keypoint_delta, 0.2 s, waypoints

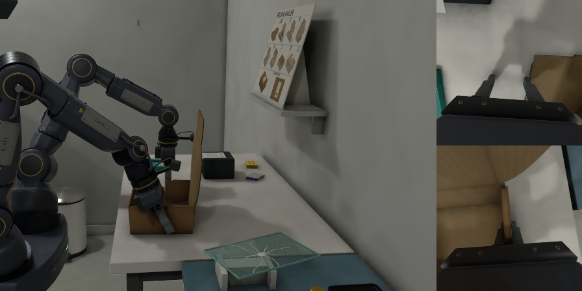R -114 478 1143, 43 90 4, 10 0 -99, 10. L -162 481 1576, 0 100 0, 9 0 -100, 63. Base. Camera 496, 1 22 98, 100 -3 0

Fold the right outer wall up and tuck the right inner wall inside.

R498509500509496494508496503 L500504498 B500500500
